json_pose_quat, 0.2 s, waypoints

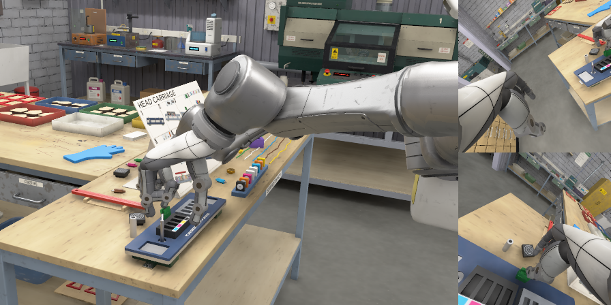R 685 206 71, -2 0 -100, 100 9 -2, 16, tips 15 30 134, 16 77 135, 7 47 79, -11 44 71. L 429 510 231, 0 0 -100, -97 -24 0, 37, tips 13 -14 134, 16 -88 136, 7 -47 80, -11 -43 71. Base. Camera 53 1060 551, 43 -85 -31, -88 -47 5
{"right": {"position": [0.685, 0.206, 0.071], "rotation": [0.009, -0.676, -0.737, 0.006], "gripper": 0.016, "thumb": [0.015, 0.030, 0.134], "index": [0.016, 0.077, 0.135], "middle": [0.007, 0.047, 0.079], "ring": [-0.011, 0.044, 0.071]}, "left": {"position": [0.429, 0.510, 0.231], "rotation": [0.001, -0.787, 0.617, -0.001], "gripper": 0.037, "thumb": [0.013, -0.014, 0.134], "index": [0.016, -0.088, 0.136], "middle": [0.007, -0.047, 0.080], "ring": [-0.011, -0.043, 0.071]}, "base": [0.000, 0.000, 0.000]}

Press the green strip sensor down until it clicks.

{"right": {"position": [0.686, 0.206, 0.043], "rotation": [-0.001, -0.677, -0.736, 0.000], "gripper": 0.027, "thumb": [0.013, 0.018, 0.136], "ring": [-0.011, 0.043, 0.070]}, "left": {"position": [0.432, 0.511, 0.230], "rotation": [0.000, -0.787, 0.617, 0.000], "thumb": [0.013, -0.013, 0.134], "index": [0.016, -0.088, 0.135]}}
